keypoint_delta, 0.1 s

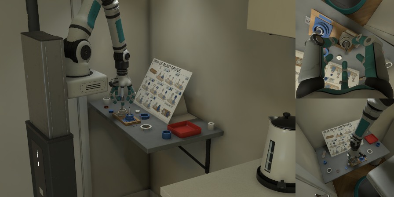R -142 695 2102, 0 100 0, -3 0 100, 72, tips 0 -44 146, 41 -14 146, 26 36 147, -26 35 146, -42 -13 146. Base. Camera 792, 0 31 95, 100 1 0

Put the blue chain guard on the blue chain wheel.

R546482493480501496518501502t500501500i500500500m500500500r500500500l500500500 B500500500
